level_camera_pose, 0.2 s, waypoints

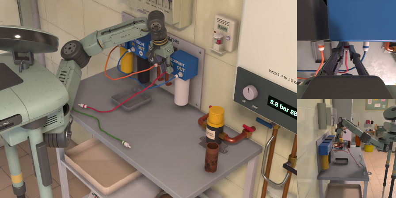R 81 976 1759, 20 96 18, 66 0 -75, 14. Base. Camera 1190, 0 54 84, 100 0 0
R520744690520596518566500425014 B500500500

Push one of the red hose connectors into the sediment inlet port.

R520744689520596518566500425000 B501500500
